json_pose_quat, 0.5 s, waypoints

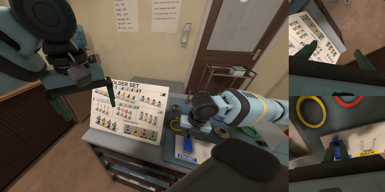R 313 -344 920, 0 0 -100, -69 -73 0, 16. L 432 5 1161, 0 0 -100, 0 100 0, 110. Base. Camera 178 -39 1357, 72 -37 -59, -45 -89 0
{"right": {"position": [0.313, -0.344, 0.920], "rotation": [0.000, -0.929, 0.369, 0.000], "gripper": 0.016}, "left": {"position": [0.432, 0.005, 1.161], "rotation": [0.001, 0.000, 1.000, -0.001], "gripper": 0.110}, "base": [0.000, 0.000, 0.000]}

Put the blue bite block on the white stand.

{"right": {"position": [0.310, -0.340, 0.914], "rotation": [0.001, -0.930, 0.367, 0.002], "gripper": 0.009}, "left": {"rotation": [0.000, 0.000, 1.000, 0.000]}}
